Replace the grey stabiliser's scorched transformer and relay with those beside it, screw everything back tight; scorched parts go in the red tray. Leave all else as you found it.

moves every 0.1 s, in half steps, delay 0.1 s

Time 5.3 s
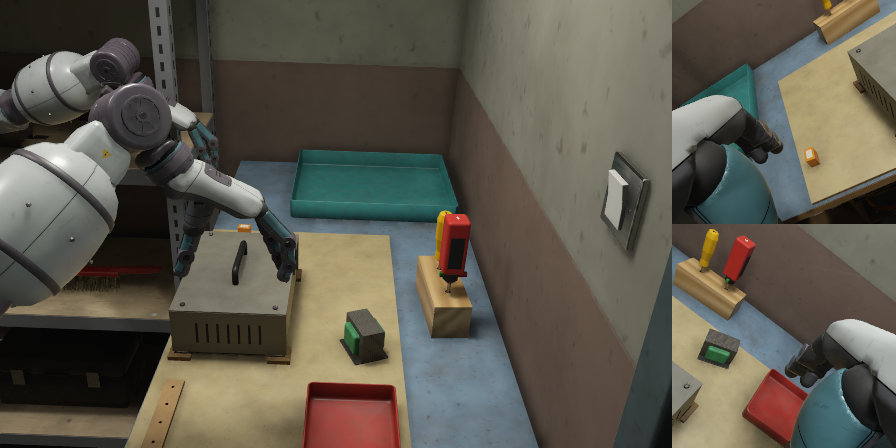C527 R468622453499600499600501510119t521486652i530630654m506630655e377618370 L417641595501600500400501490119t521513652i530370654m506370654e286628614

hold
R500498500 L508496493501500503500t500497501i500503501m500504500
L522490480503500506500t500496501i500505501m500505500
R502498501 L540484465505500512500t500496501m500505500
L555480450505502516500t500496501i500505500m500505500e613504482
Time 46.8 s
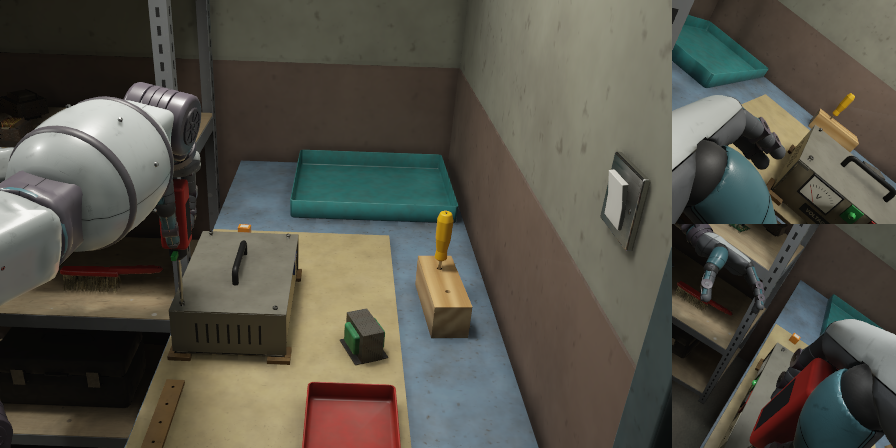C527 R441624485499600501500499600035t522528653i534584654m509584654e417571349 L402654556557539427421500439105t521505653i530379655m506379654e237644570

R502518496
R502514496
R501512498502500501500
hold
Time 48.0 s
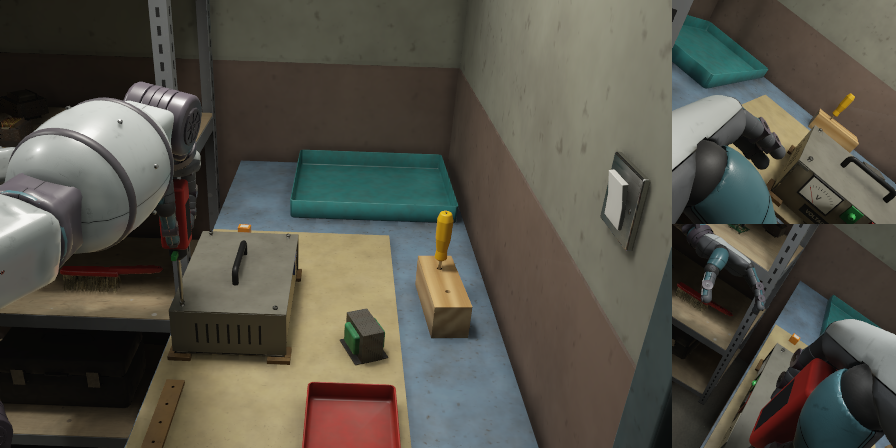C527 R441623484499600502500498600036t522528653i534584654m509584654e416572348 L402654556557539427421500439105t521505653i530379655m506379654e237644570

R501502498
R500498500
R500490500
R503476499500502500500
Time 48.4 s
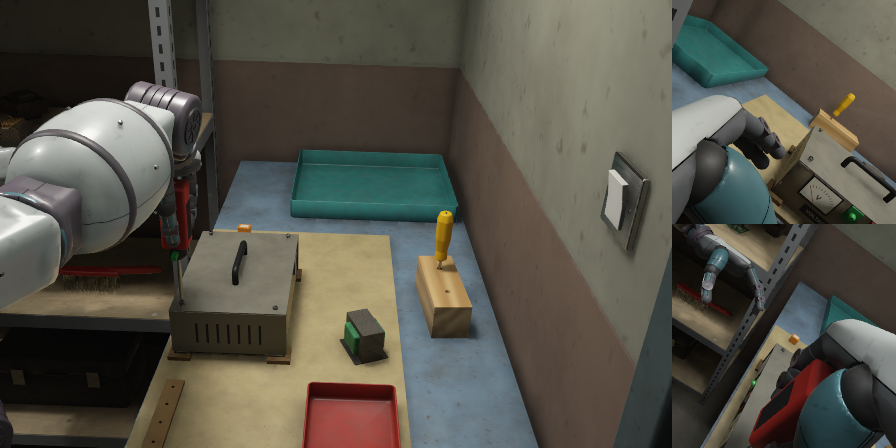C527 R441623484498600502500498600036t522528653i534584654m509584654e416573348 L402654556557539427421500439105t521505653i530379655m506379654e237644570

R510470499500508500500
R535478499500526500500
R558492498499544502500
R572500498499554502500
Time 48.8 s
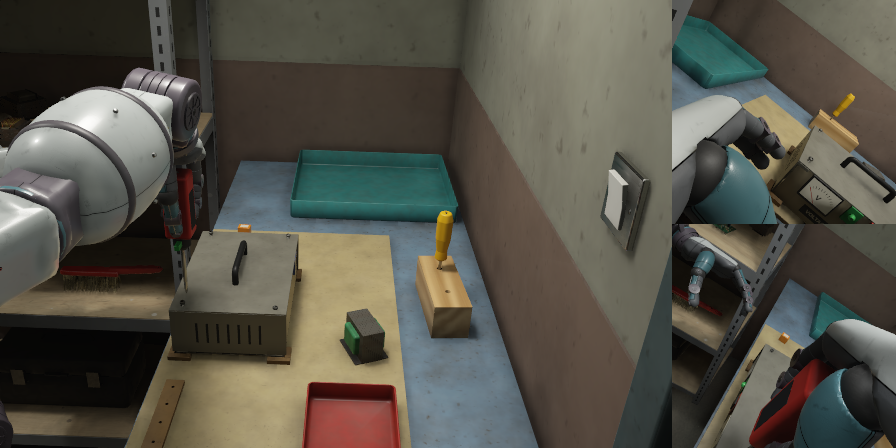C527 R443618484499600502505498600036t522528653i534584654m509584654e416573348 L402654556557539427421500439105t521505653i530379655m506379654e237644570

R573502499500556500500
R573502499501556498500
R572502498501554498500
R562500500501548498500
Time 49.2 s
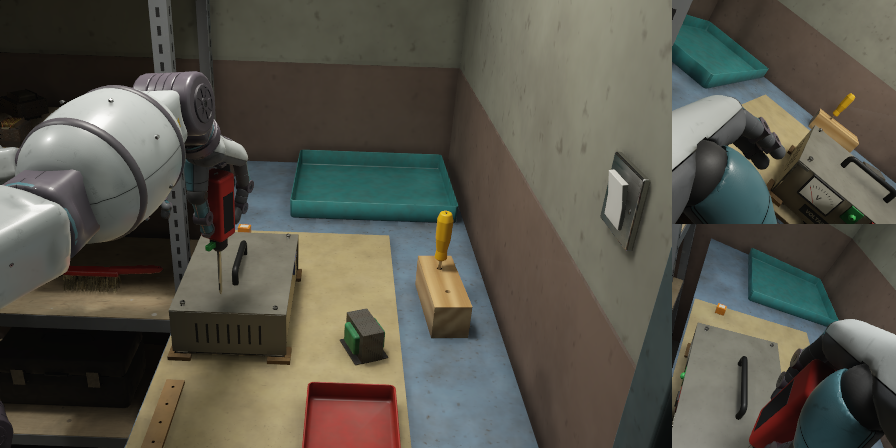C527 R460618484498600502548499588036t522528653i534584654m509584654e418572349 L402654556557539427421500439105t521505653i530379655m506379654e237644570

R552500501498540499500e534458512
R547500498498534499500e527488517
R549502497499538497500e514550524
R551504498501542498500
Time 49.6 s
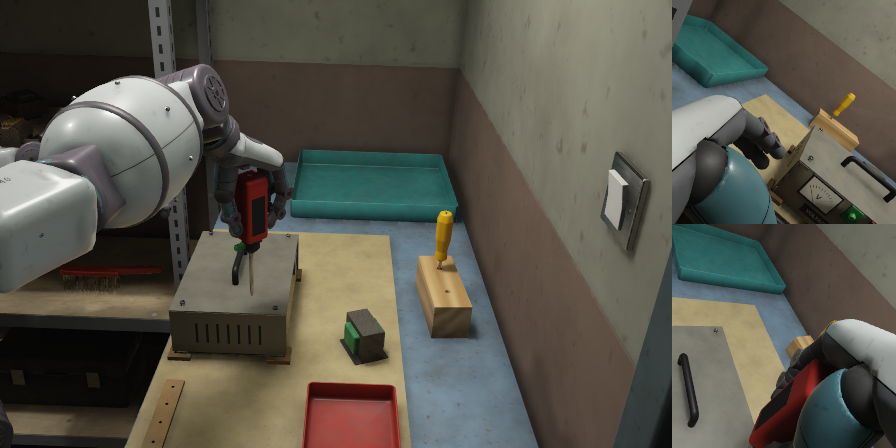C527 R472619483499600502573499569036t522528653i534584654m509584654e424567352 L402654556557539427421500439105t521505653i530379655m506379654e237644569

R538512501500532500500
R522518501
R506514501498504499500
hold
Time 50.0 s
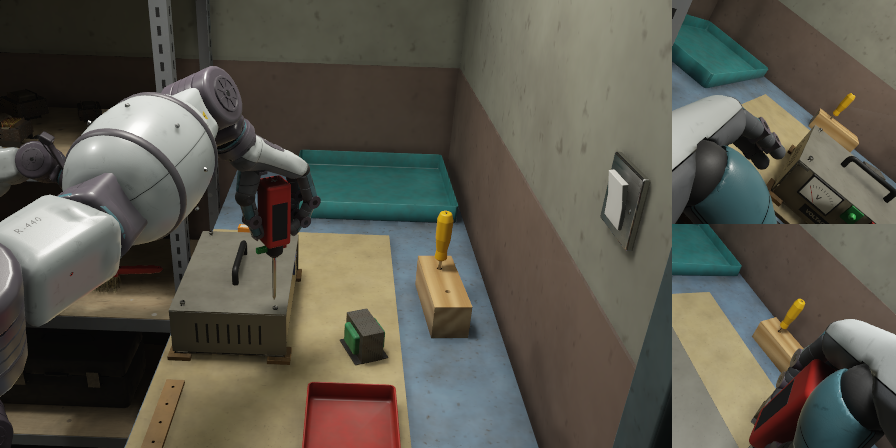C527 R481621483500600502586499551036t522528653i534584654m509584654e426580358 L402654556557539427421500439105t521505653i530379655m506379654e237644570

R498500499
hold
hold
hold
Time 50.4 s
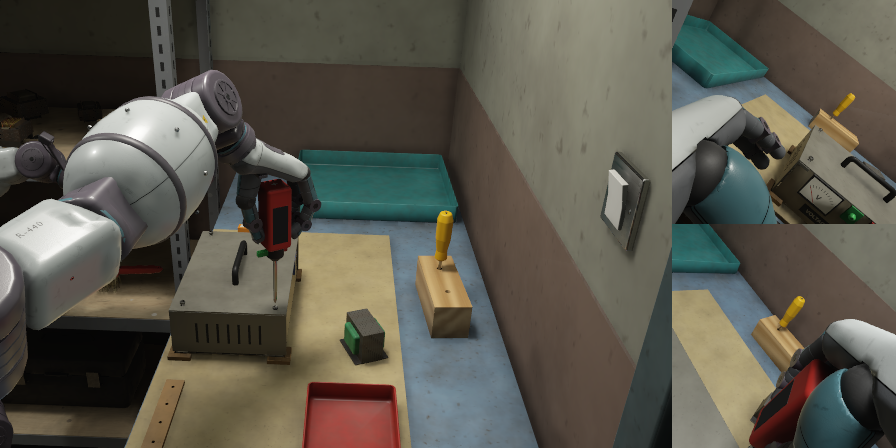C527 R481622483500600502586499551036t522528653i534584654m509584654e426581358 L402654556557539427421500439105t521505653i530379655m506379654e237644570

R499502497
R497504496
R499504497
R500504500
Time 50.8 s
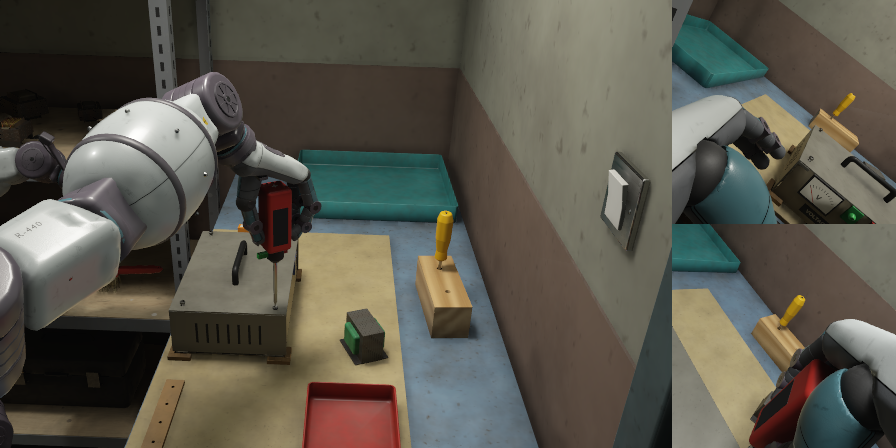C527 R481623483500600502586499551036t522528653i534584654m509584654e425581358 L402654556557539427421500439105t521505653i530379655m506379654e237644570

R500508500
R500508500
R500508500
R500510500
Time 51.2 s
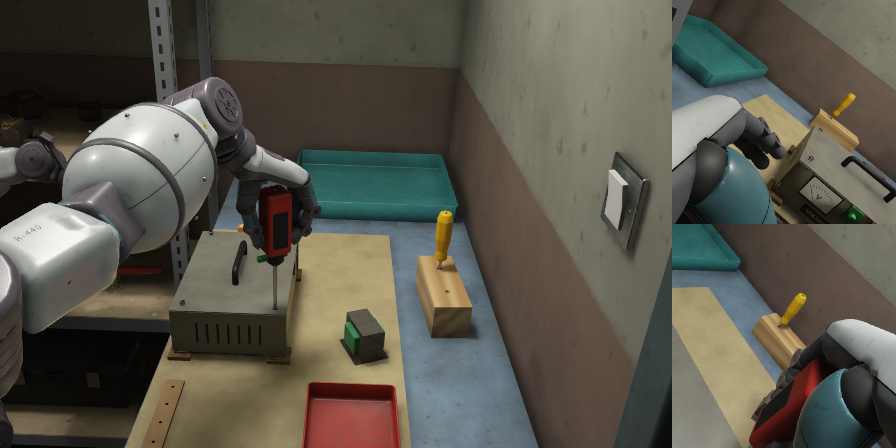C527 R481624483500600502586499551036t522528653i534584654m509584654e425581357 L402654556557539427421500439105t521505653i530379655m506379654e237644570

R500514500
R500518500
R500520500
R501522498
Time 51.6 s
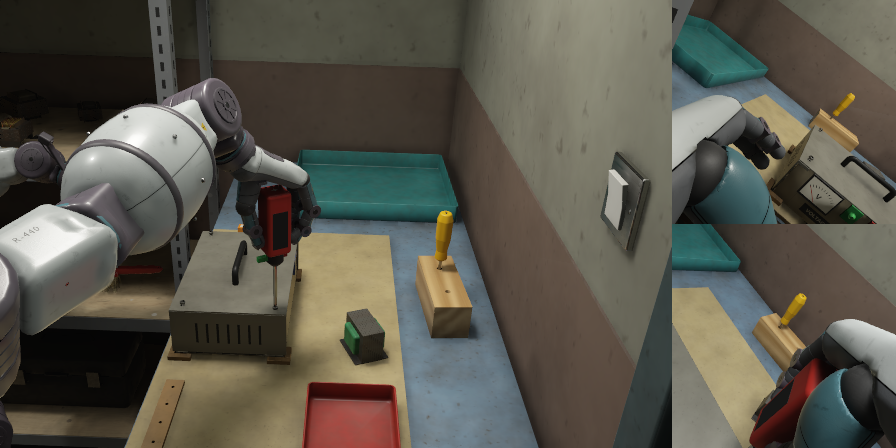C527 R480625483500600502586499551036t522528653i534584654m509584654e425582358 L402654556557539427421500439105t521505653i530379655m506379654e237644570

hold
hold
hold
hold
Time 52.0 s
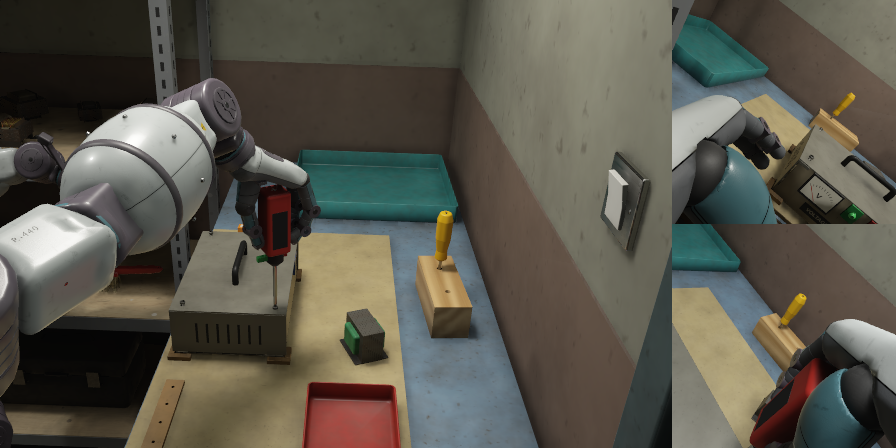C527 R480625483501600502586498551036t522528653i534584654m509584654e425582358 L402654556557539427421500439105t521505653i530379655m506379654e237644570

hold
hold
hold
hold
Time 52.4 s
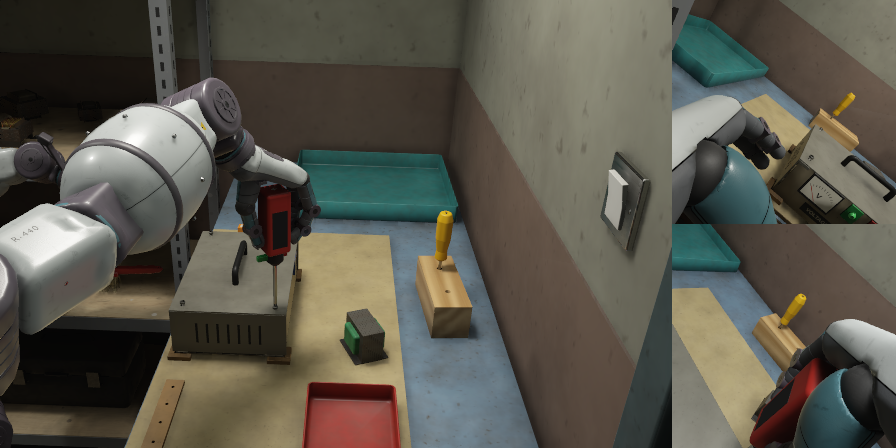C527 R480624483501600502586498551036t522528653i534584654m509584654e425582358 L402654556557539427421500439105t521505653i530379655m506379654e237644570

hold
hold
hold
hold
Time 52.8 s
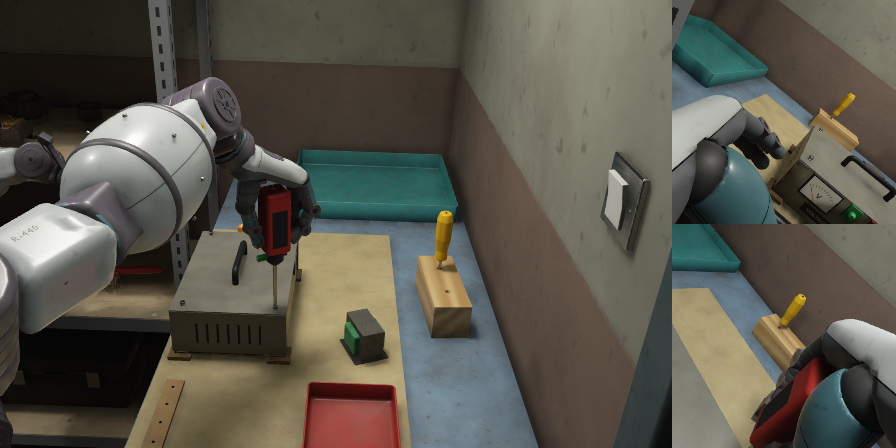C527 R480624483501600502586498551036t522528653i534584654m509584654e425581358 L402654556557539427421500439105t521505653i530379655m506379654e237644570

hold
hold
hold
hold
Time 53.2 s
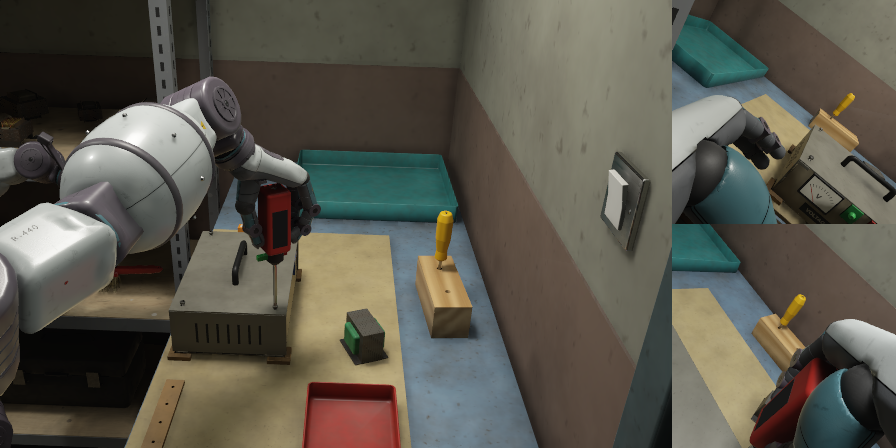C527 R480624483501600502586498551036t522528653i534584654m509584654e425581358 L402654556557539427421500439105t521505653i530379655m506379654e237644570

hold
R501526498
hold
hold
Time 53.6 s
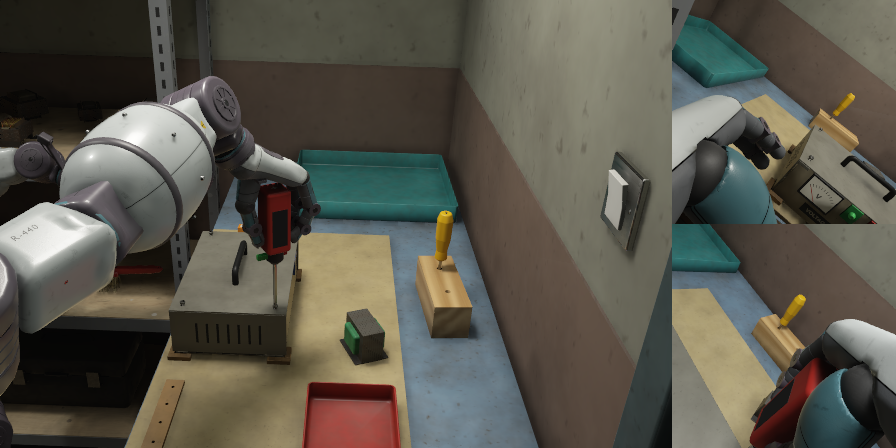C527 R480624483501600502586498551036t522528653i534584654m509584654e425581358 L402654556557539427421500439105t521505653i530379655m506379654e237644570

hold
hold
hold
hold
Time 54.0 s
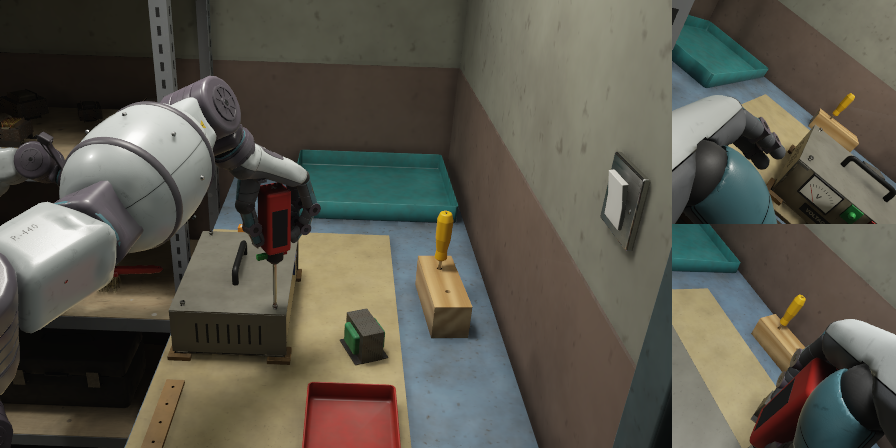C527 R480624483501600502586498551036t522528653i534584654m509584654e425581358 L402654556557539427421500439105t521505653i530379655m506379654e237644570

hold
R501524498
R501518498
R502514501
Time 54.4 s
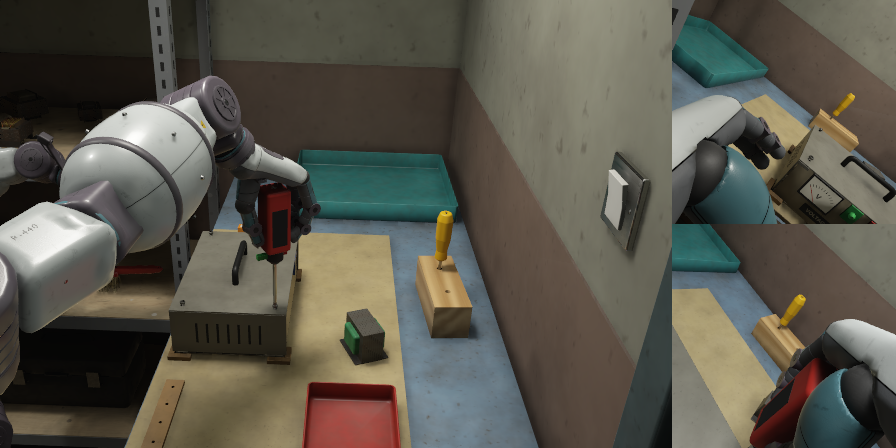C527 R480624483501600502586498551036t522528653i534584654m509584654e425581357 L402654556557539427421500439105t521505653i530379655m506379654e237644570

R502510501
R500508500
hold
hold
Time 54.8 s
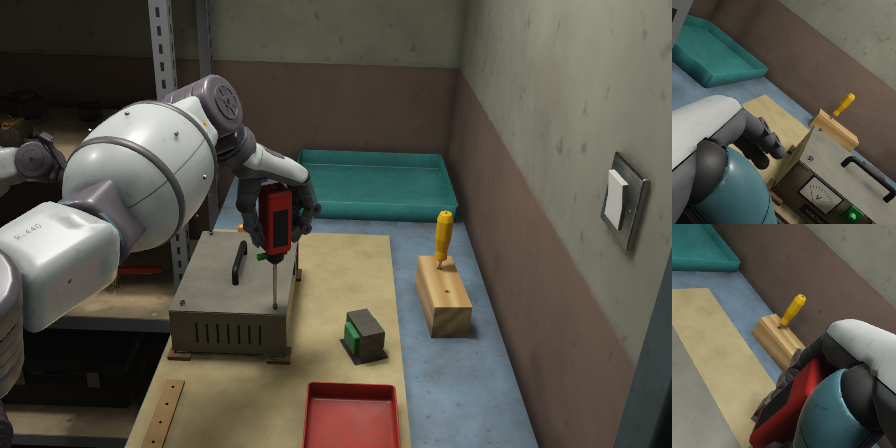C527 R481624483500600502586499551036t522528653i534584654m509584654e425581358 L402654556557539427421500439105t521505653i530379655m506379654e237644570

hold
hold
hold
hold
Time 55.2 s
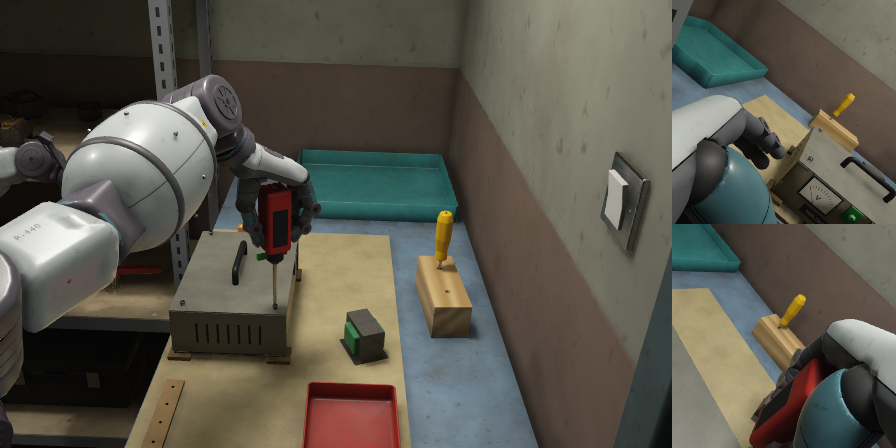C527 R480624483500600502586499551036t522528653i534584654m509584654e425581358 L402654556557539427421500439105t521505653i530379655m506379654e237644570

hold
hold
hold
R499504497
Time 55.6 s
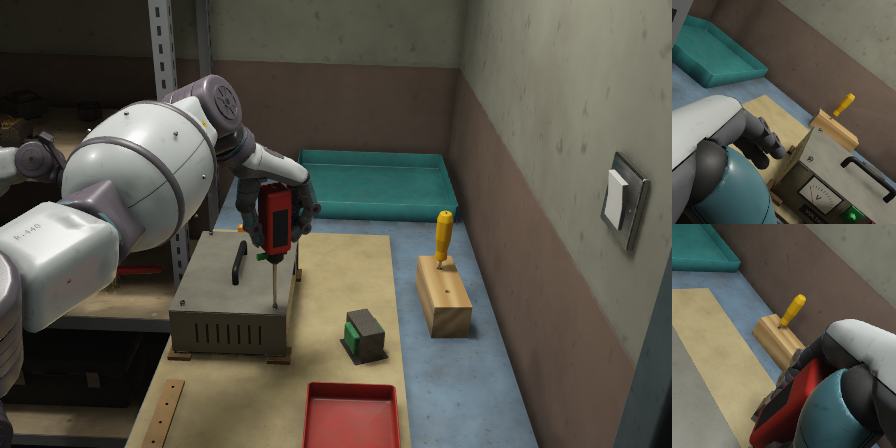C527 R480624483500600502586499551036t522528653i534584654m509584654e425581358 L402654556557539427421500439105t521505653i530379655m506379654e237644570

R499500497
R500496500
R500488500
R502476501
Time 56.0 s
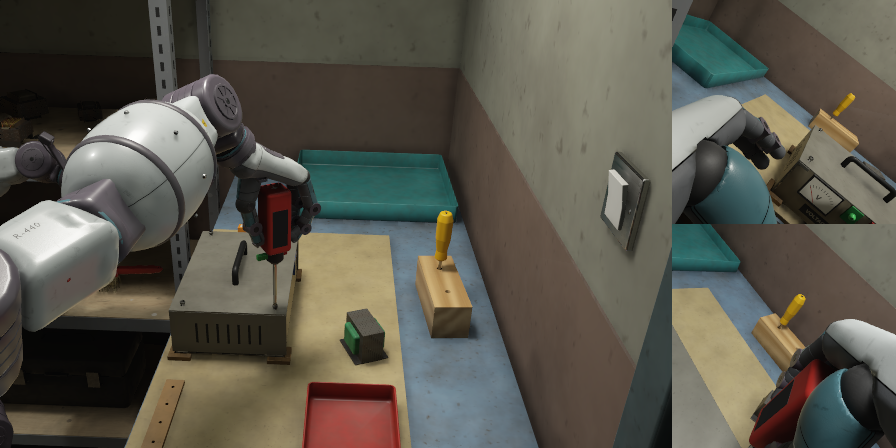C527 R481623483500600502586499551036t522528653i534584654m509584654e425581357 L402654556557539427421500439105t521505653i530379655m506379654e237644570

R509470505500502500500
R530478516500508500500e518552537
R552492531500514500500
R574502543500518500500
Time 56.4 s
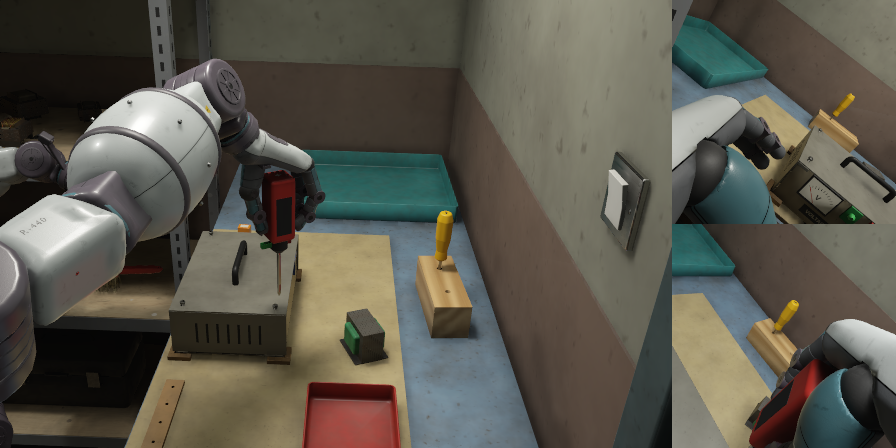C527 R483618484500600502587499548036t522528653i534584654m509584654e428584361 L402653556557539427421500439105t521505653i530379655m506379654e237644570

R588502551500522500500
R596504558500524500500
R602504563498526499500
R607504563498526499500
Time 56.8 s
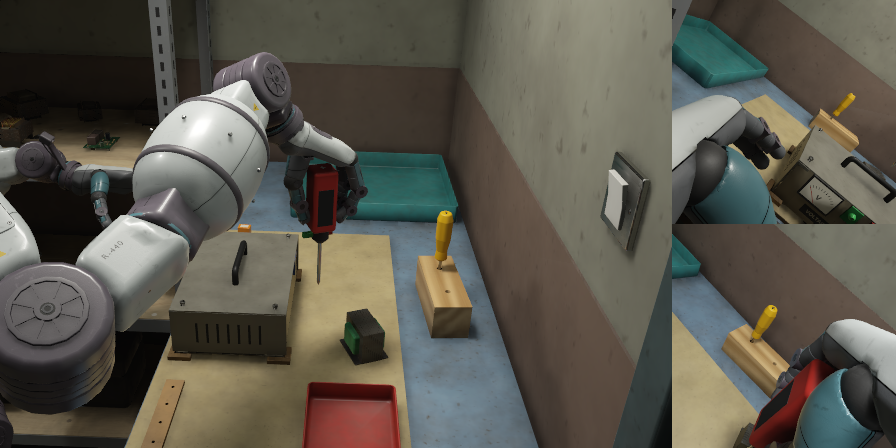C527 R499619493500600503593499536036t522528653i534584654m509584654e438600381 L402654556557539428421500439105t521505653i530379655m506379654e237644569

R608504562499526497500
R611506556499526497500
R613510548501524498500
R617512537501516498500e529506593
